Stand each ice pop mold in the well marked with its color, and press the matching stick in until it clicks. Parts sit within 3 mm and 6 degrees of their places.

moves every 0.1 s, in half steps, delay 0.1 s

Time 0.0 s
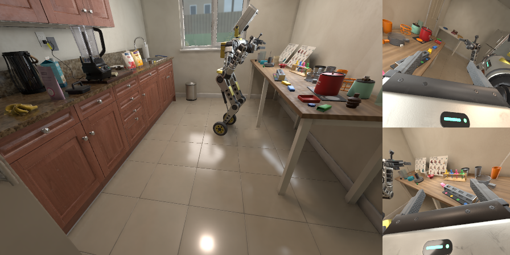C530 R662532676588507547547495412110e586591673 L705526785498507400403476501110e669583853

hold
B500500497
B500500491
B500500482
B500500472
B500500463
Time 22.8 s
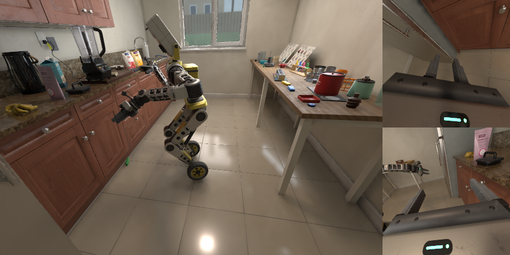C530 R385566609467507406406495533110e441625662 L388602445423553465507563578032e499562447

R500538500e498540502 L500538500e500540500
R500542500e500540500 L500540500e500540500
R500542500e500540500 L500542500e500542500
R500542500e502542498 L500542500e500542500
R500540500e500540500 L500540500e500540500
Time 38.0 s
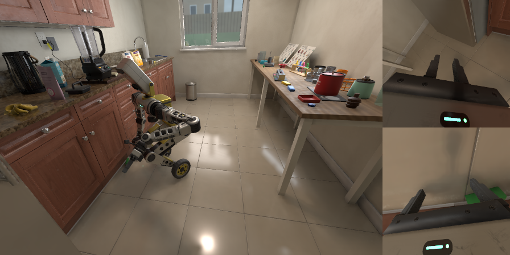C530 R319809617469595501495500400110e358688620 L403659408450553431468563571032e499618465

R500500498 B500500554
L502500500 B500500555
B500500548
B500500533
B500500514
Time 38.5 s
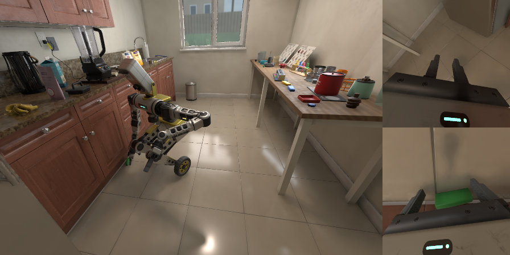C530 R311809599469595496513500401110e348688609 L432658408464553423455562564032e516618482

R500500502 L496500501
hold
hold
hold
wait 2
Re490498501
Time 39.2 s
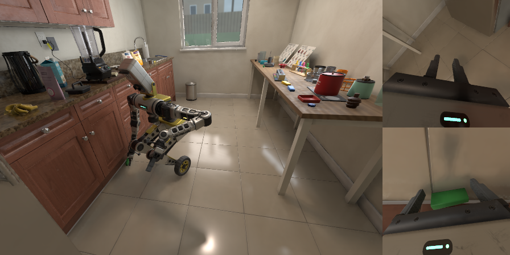C530 R311809599470595496513500401110e348688609 L432658408464553423455562564032e516618482

hold
Re486496500
hold
Re486496498
hold
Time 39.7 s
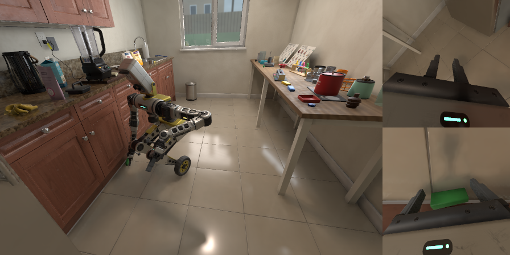C530 R311809598470595496513500401110e345687609 L432658408464553423455562564032e516618482

Re483496496
hold
R498500500e485496494
R494500499499500504500e493500493
R488498500499502508500e506502497
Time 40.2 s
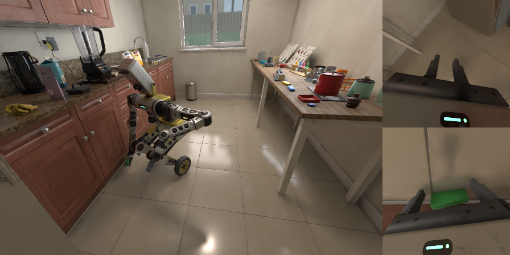C530 R310809598467594495513499401110e342686607 L432659408464553423455562564032e516619482

R490498497499502508500e512504496
R488498500499500508500e510504497
R488498500499500506500e509504495
R488496500499502508500
R488496500499502508500
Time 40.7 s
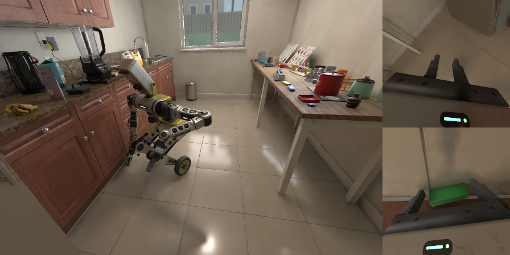C530 R307808598461592495512499401110e344687606 L432658408464553423455563564032e516618482

R486498500499500508500
R486498498499500508500
R490498497499502508500
R488496500499502508500
R486496500499500508500
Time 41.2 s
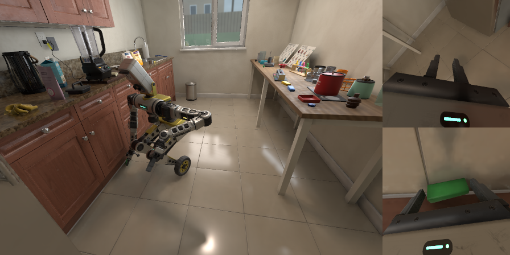C530 R303807598454589494511500401110e345688603 L432658408464553423455562564032e516619482

R492498497
hold
hold
R500500502500500500480
hold
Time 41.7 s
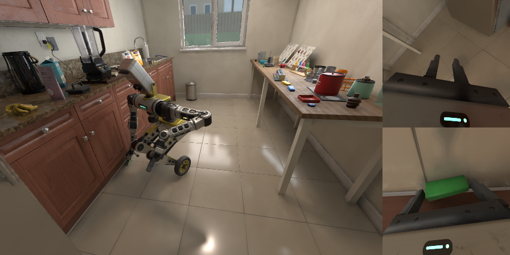C530 R302807597452588494512499401101e345688601 L432658408464553423455562564032e516619482

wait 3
R500500500500500500494
hold
hold
R502500500
R504498501
R506496501500500498500
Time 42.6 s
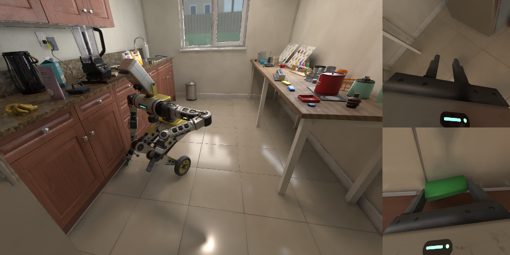C530 R303807598452588494512499401094e345688603 L432658408464553423455562564032e516619482

R504494499
R500494500500500500500
hold
hold
B499500499
B491500493
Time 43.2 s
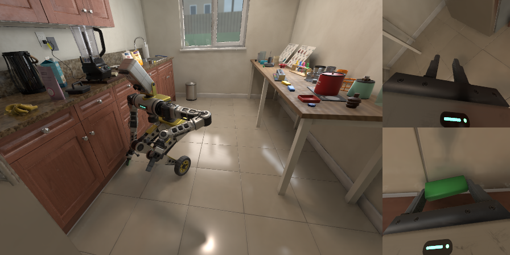C530 R304807598455589494511499401094e345688606 L432658408464553423455563564032e516619482

B478500483
B463501471
R497498492500500502500
R498506488
hold
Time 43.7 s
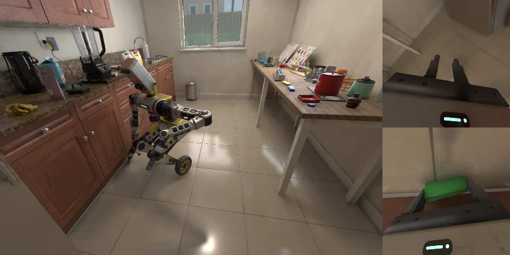C530 R306807600455589496510500400094e348688608 L432658410463553424456563565032e517618483

hold
hold
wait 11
R502500502
hold
R503500504500502500500
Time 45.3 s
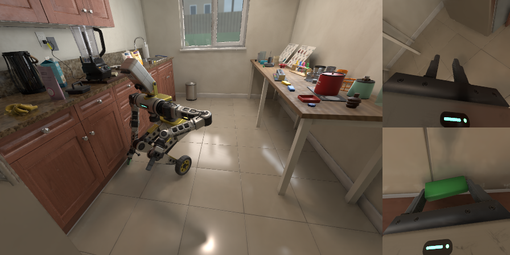C530 R306807601455589496510500400094e348688608 L432658410463553424456562565032e517619483

R503500504
R505500503500502500500
R505500505500504502500
R505500505
R507500505500502500500
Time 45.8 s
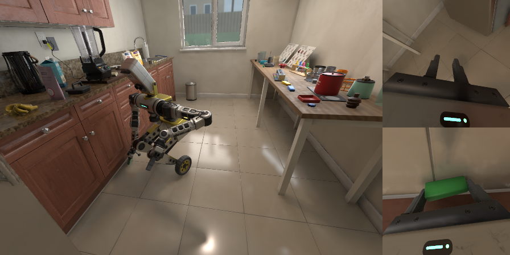C530 R307807602454589497507500400094e348688609 L432658410463553424456562565032e517619483

R507500505500504500500
R505500507
R507500507500504502500
R507500509500504502500
R507500509500504500500
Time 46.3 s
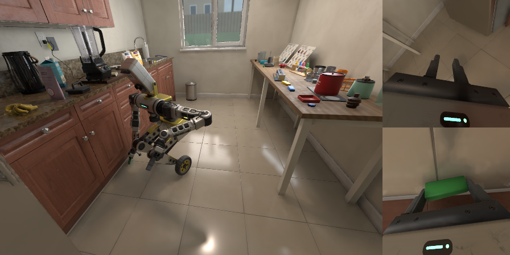C530 R309807604453588498504500400094e350688610 L432658410463553424456562565032e517619483

R507500509500504500500
R505500509500504500500
R507500509500504500500
R505500509500506500500
R505500509
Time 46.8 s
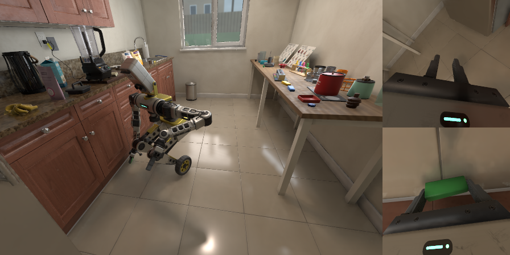C530 R310807607453588501499500400094e351688612 L432658410463553424456562565032e517619483

R508500511500504500500
R506500511500504500500
R505500509500504500500
R505500509500504500500
R505498509500504500500
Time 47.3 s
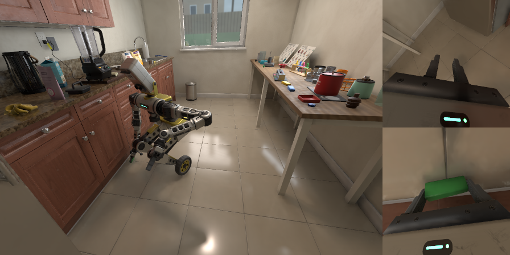C530 R312807609453588502496500400094e352687613 L432658410463553424456562565032e517619483

R503496510500504500500
R506496511500504498500
R505498509500504498500
R503498510500504500500
R504496512500504500500
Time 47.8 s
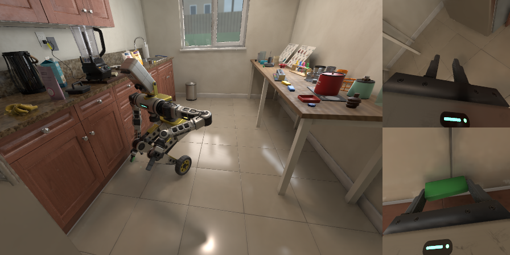C530 R313806612454589504492500400094e352687616 L432658410463553424456562565032e517619483

R506496511500504498500
R503496510
R503498506500502500500
hold
hold
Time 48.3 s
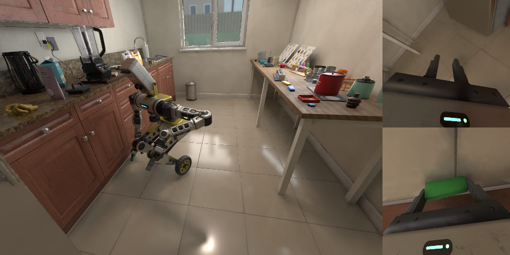C530 R314805614455589505489500401094e352686619 L432658410463553424456562565032e517619483

hold
R500498502
R503496504
R503494508
R503494508
R503492508
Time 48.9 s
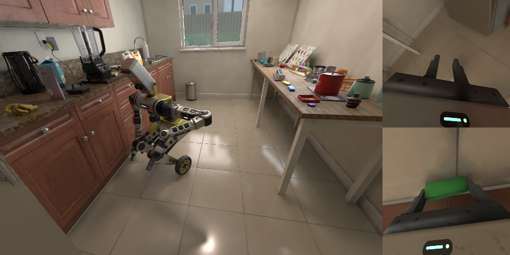C530 R315804616455589505489500401094e352685621 L432658410463553424456562565032e517619483

R503492508
R501494508
R501494508
R503494506
hold
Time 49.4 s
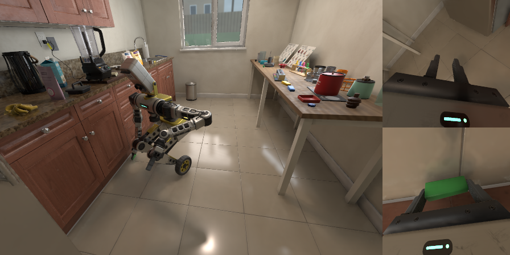C530 R315802618455589505489500401094e352683625 L432658410463553424456562565032e517619483

hold
hold
B496500497
B485500488
B470501475
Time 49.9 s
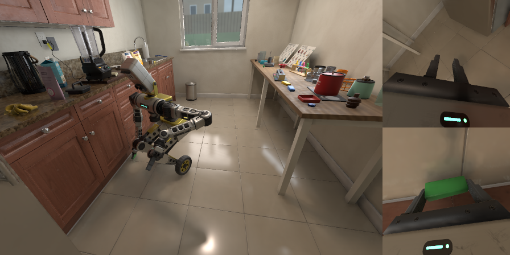C530 R320802624455589507486500401094e354683628 L431659413461553425458562566032e517619483

B456501465
L498500500 B448502459
R500500500 B446502457
B450502459
B459501467
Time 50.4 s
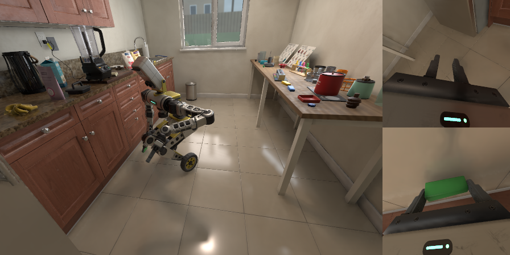C530 R347802655456589513473500404094e384683656 L426658431450553431468563571032e522619488

B473501478
L500500500 B489501490
L502500500 B495500498
B490500501
R500500500 B480500501
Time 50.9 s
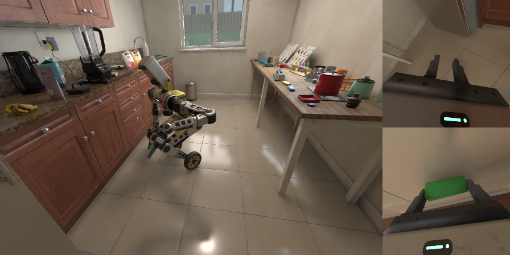C530 R358802665457589515469500405094e394683664 L429658438448553433471562572032e526618491

B470500500
L500500500 B462500500
B454500500
B448500499
B442500499
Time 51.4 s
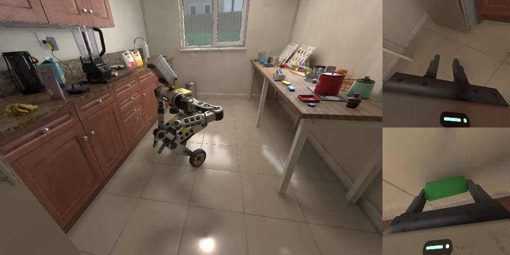C530 R374802678457589515469500405094e411683678 L445658451448553433471562572032e543618504

B438500500
B435500500
B433500500
B432500500
B433500500
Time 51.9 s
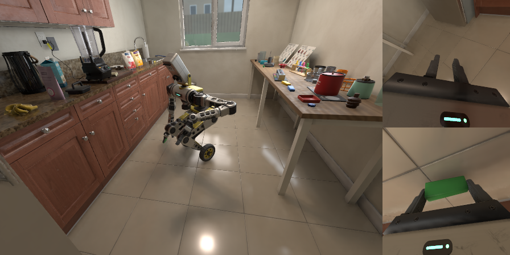C530 R403802700457589514469500405094e440683700 L474658473448553433471563572032e572618526

B434500499
B436500499
B440500500
B445500500
B451500500
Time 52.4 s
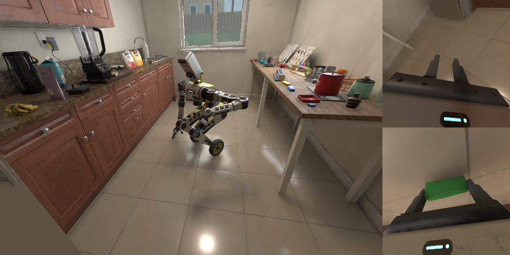C530 R433802723457589515469500405094e468683721 L503658496447553433471563572032e599618547

B458500500
B466500500
B474500500
B482500500
B491500500
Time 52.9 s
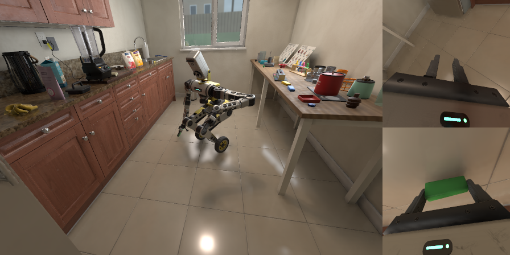C530 R445802732457589515469500405094e482683731 L515658505447553433471563572032e613618558

hold
hold
hold
hold
hold
R500496500 L500496500
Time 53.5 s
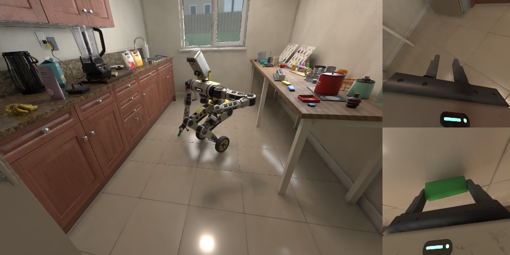C530 R445802732457589515469500405094e482683732 L515658505448553433471562572032e614618558

R500488500e500488500 L500488500e500490500
R500482502e499480496 L500482500e500480500
R500476500e499476496 L500476500e500472500
R500470500e500470500 L500470500e500468500
R500462500e500462502 L500462500e500464500
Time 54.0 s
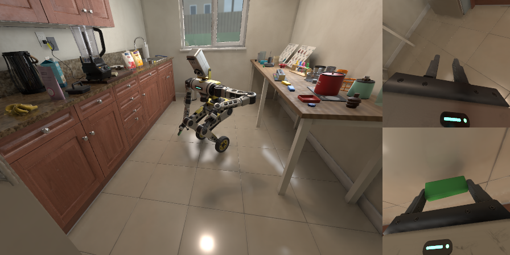C530 R445795732457589515469500405094e482677732 L515652505448553433471562572032e614613558

R500456500e501456506 L500456500e500460500
R500450500e500452514 L500452500e500458502
R500452500e499454510 L500456500e500460502
R500458500e500458502 L500458500e500460500
R500458498e500458502 L500456500e500460500
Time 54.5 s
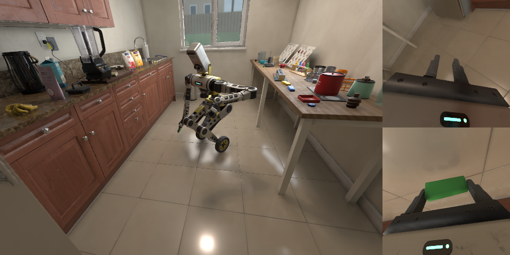C530 R445784732457589515468500405094e482665734 L515640505447553433471562572032e614602558

R500458500e500458502 L500458500e500460500
R500460502e500460500 L500460500e500458500
R500462500e499462496 L500464500e500460500
R500462498e499460496 L500462500e500460500
R500458500e500458500 L500458500e500458500
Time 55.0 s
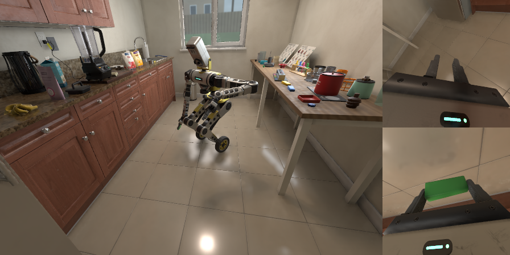C530 R445772732457589515468500405094e482653734 L515629505447553433471562572032e614590558

R500456500e501456504 L500456500e500458500
R500458500e500458500 L500458500e500458500
R500458500e500458500 L500458500e500458500
R500460500e500460498 L500460500e500458500
R500462500e502462498 L500460500e500460500
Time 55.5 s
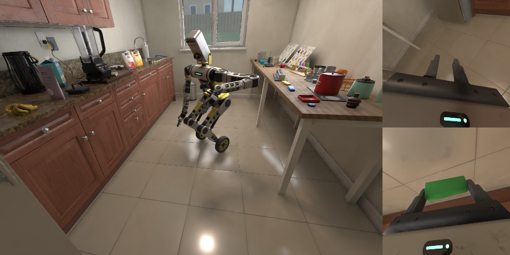C530 R445761732457589515468500405094e482642734 L515617505448553433471562572032e614579558

R500462498e502462498 L500462500e500460500
R500458500e500458502 L500458500e500460500
R500458500e500458500 L500460500e500460500
R500458502e500458502 L500458500e500458500
R500460500e500460500 L500460500e500458500
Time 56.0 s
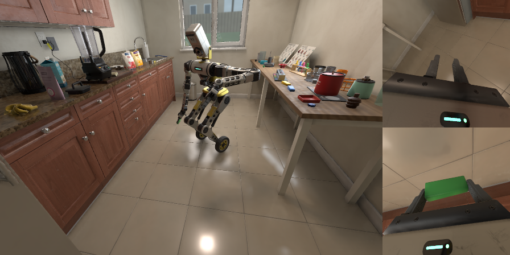C530 R445749732457589515469500405094e482630734 L515606505447553433471562572032e614567558

R500462500e500462498 L500462500e500460500
R500460498e500460500 L500460500e500462500
R500460500e500460498 L500460500e500460500
R498460502e500460498 L500460500e500458500
R500460500e500460500 L500460500e500458500
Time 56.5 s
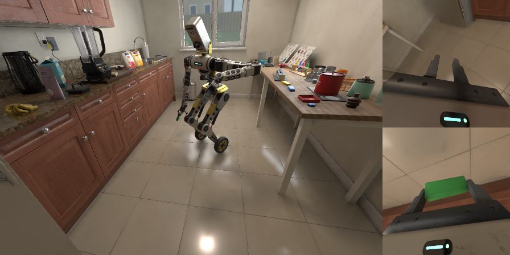C530 R445737732457589515468500405094e482619734 L515593505448553433471563572032e614556558

R500460500e500460500 L500460500e500460500
R500460500e500460498 L500462500e500460500
R500460500e500460498 L500460500e500460500
R500460500e500460500 L500458500e500460500
R500460498e500460500 L500460500e500460500
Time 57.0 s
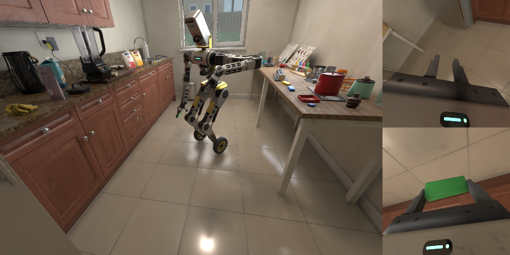C530 R445727732457589515469500405094e482608734 L515583505447553433471562572032e614545558

R500458500e500458502 L500460500e500460500
R500458500e500458502 L500458500e500458500
R500460500e500460500 L500460500e500460500
R500464500e499464494 L500464500e500460500
R500470500e500468486 L500470498e500460498
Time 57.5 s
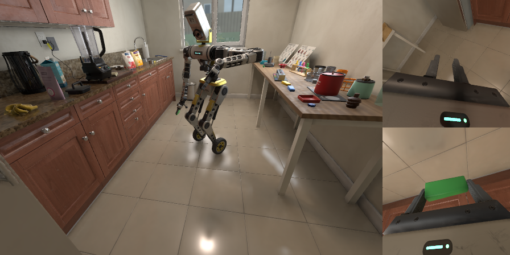C530 R445716732457589515468500405094e482597734 L515572505448553433471562572032e614534558

R500476500e502474484 L500476500e498466498
R500484500e501484492 L500484500e500480500
R500492500e500492500 L500490500e500492500
hold
hold
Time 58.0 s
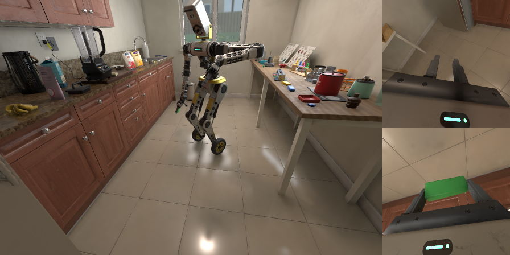C530 R445712732457589515469500405094e482593731 L515569505448553433471562572032e614529558

hold
R493490491500496500500
R485478476500490502500
R470462456503480504500
R457448435503470506500 L500500500
R449436422503464506500
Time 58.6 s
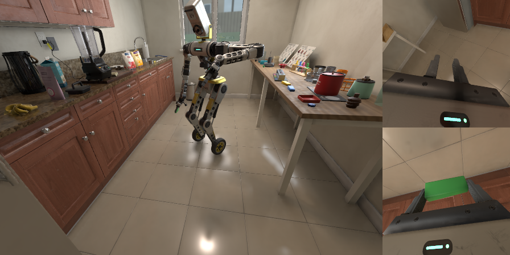C530 R440706724454588511479501402094e478588738 L515568505448553433471563572032e614529558

R446430417503462508500e451466527
R444428413503462510500e448468517
R446426413505462509500e451472511
R448426412507462509500e452474507
R450424412508462511500e454476502
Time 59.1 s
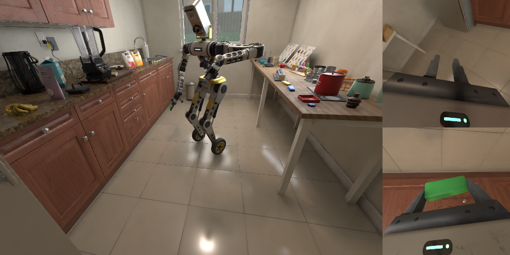C530 R426686701446584496515505401094e465580743 L515569505448553433471563572032e614528558

R452422414508460511500e455476498
R456422413508460513500e457478494
R458420413508462515500
R462418412510462515500
R466416414512460514500
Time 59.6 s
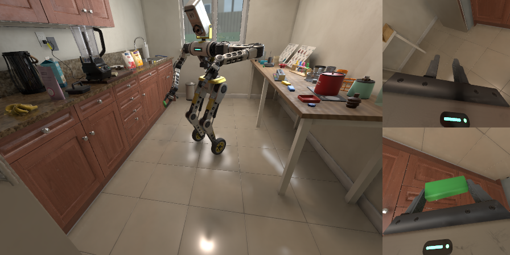C530 R413664677440578481549517415094e453574741 L515569505448553433471562572032e614528558

R470414413512460516500
R472412415513462518500
R478412414515462518500
R482410416515460518500e460482473
R487408417515460520500
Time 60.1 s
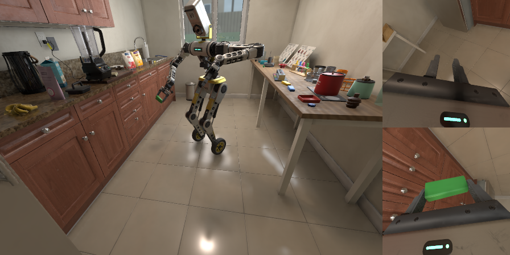C530 R406640653438571468572537441094e443570735 L515569505448553433471563572032e614528558

R489406419515462522500
R495406418517462522500
R499406419517462522500
R501404421517462524500
R505404423518462526500
